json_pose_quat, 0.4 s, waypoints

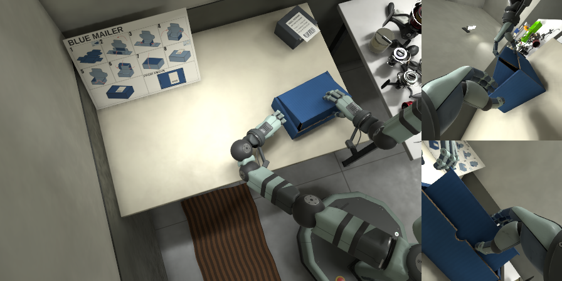R 554 -27 117, 51 0 -86, 86 2 51, 54, tips 13 6 105, 18 73 105, 3 73 105, -11 70 102. L 608 162 105, 9 -57 -82, -11 81 -58, 21, tips 12 -18 104, 18 -52 103, 4 -50 103, -11 -62 102. Base. Camera 412 587 1291, 23 -16 -96, -59 -81 -1
{"right": {"position": [0.554, -0.027, 0.117], "rotation": [0.192, 0.676, 0.687, 0.185], "gripper": 0.054, "thumb": [0.013, 0.006, 0.105], "index": [0.018, 0.073, 0.105], "middle": [0.003, 0.073, 0.105], "ring": [-0.011, 0.070, 0.102]}, "left": {"position": [0.608, 0.162, 0.105], "rotation": [0.024, -0.066, 0.951, -0.301], "gripper": 0.021, "thumb": [0.012, -0.018, 0.104], "index": [0.018, -0.052, 0.103], "middle": [0.004, -0.050, 0.103], "ring": [-0.011, -0.062, 0.102]}, "base": [0.000, 0.000, 0.000]}

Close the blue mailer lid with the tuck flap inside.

{"right": {"position": [0.543, -0.025, 0.118], "rotation": [0.114, 0.693, 0.703, 0.110], "gripper": 0.040, "thumb": [0.013, 0.015, 0.105], "index": [0.017, 0.066, 0.105], "middle": [0.003, 0.069, 0.105], "ring": [-0.011, 0.068, 0.102]}, "left": {"position": [0.607, 0.169, 0.115], "rotation": [0.024, -0.065, 0.952, -0.299], "gripper": 0.030, "index": [0.018, -0.060, 0.105], "middle": [0.004, -0.061, 0.105]}}
